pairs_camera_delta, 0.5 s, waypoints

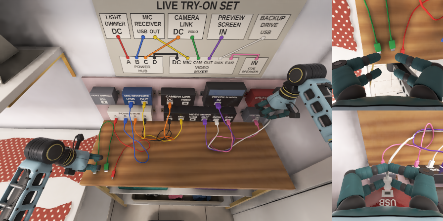R 435 25 619, 1 62 79, -100 -1 2, 0, tips 19 -5 109, 19 7 110, -19 13 108, -19 -14 108. L -301 225 585, 16 52 84, 99 -8 -14, 24, tips 19 21 110, 19 -20 109, -19 -20 109, -19 20 109. Base. Head 0 49. Camera 671, 0 -66 -75

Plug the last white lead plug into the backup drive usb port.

R: position x=+1 y=-11 z=+11 rotation rx=+0.1 ry=+0.0 rz=+0.0 thumb thumb_x=+0 thumb_y=+11 thumb_z=-9 index index_x=+0 index_y=-16 index_z=-14 middle middle_x=+0 middle_y=-15 middle_z=-11 ring ring_x=+0 ring_y=+15 ring_z=-11 | L: position x=-1 y=+0 z=+0 rotation rx=+0.0 ry=+0.1 rz=+0.0 grip=-1 thumb thumb_x=+0 thumb_y=+1 thumb_z=-1 index index_x=+0 index_y=+0 index_z=+0 middle middle_x=+0 middle_y=+0 middle_z=+0 ring ring_x=+0 ring_y=+0 ring_z=+0 | base forward=+0 left=+0 turn_left=+0.0
